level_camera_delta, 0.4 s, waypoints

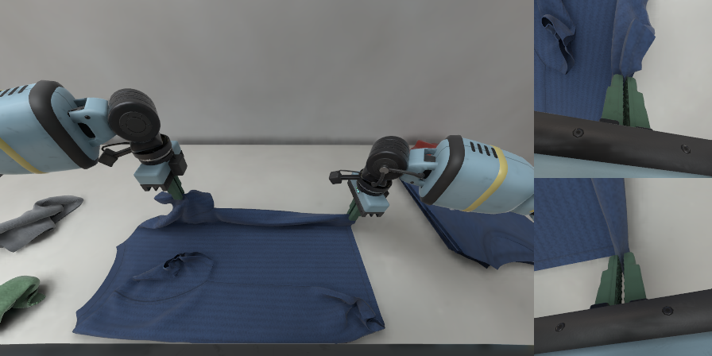R 245 448 291, -1 100 -1, -1 1 100, 5. L -225 356 294, 0 100 0, 0 0 100, 3. Base. Head 0 46. Camera 1319, 0 72 70, 100 0 0

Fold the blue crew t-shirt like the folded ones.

R507499529500500500501 L507499529500500500497 B472507501 E500500
